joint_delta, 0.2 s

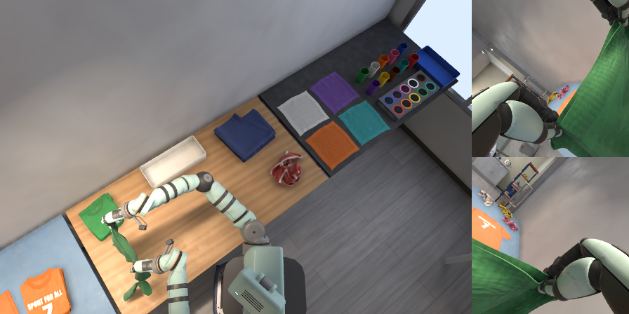R joints 98 66 -55 80 95 -73 47, 648 -230 1295, 38 9 -92, 89 22 39, 0, tips 13 35 105, 18 41 105, 3 38 106. L joints 135 29 -85 84 107 -111 129, 515 -61 1297, 38 8 -92, -90 -18 -39, 0, tips 11 -36 105, 18 -41 105, 4 -41 104. Torso joints 270. Base. Camera 210 44 2662, -4 -39 -92, -100 -2 5

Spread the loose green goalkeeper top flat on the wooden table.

R499506502506502500500500t506537476i497475485m502488492 L504498500500503497503500t507464478i496524485m500511493 B500500500
